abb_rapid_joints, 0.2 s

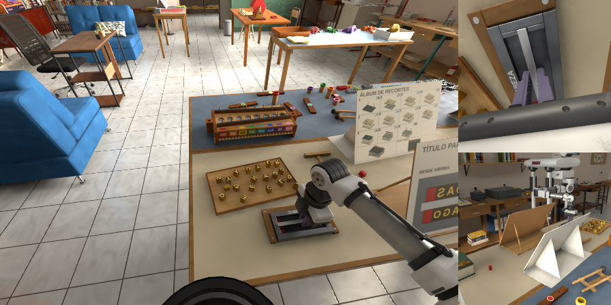R joints 109 88 -95 125 86 -87 -75, 513 -287 29, 1 0 -100, -100 -1 -1, 11. Torso joints 606. Base. Head -8 43. Camera 252 -12 602, 72 -10 -69, -14 -99 0
MoveAbsJ [109.0,88.3,-94.6,124.8,85.6,-86.9,-74.6], vmax, fine, tool0;
g_MoveTo 11.4;
Set_torso [605.6];
Set_base [0.0,0.0,0.0];
Set_head [-8.1,43.3];

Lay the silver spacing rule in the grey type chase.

MoveAbsJ [109.0,88.1,-94.6,124.7,85.7,-86.9,-74.8], vmax, fine, tool0;
g_MoveTo 24.4;
Set_base [0.0,0.1,0.0];
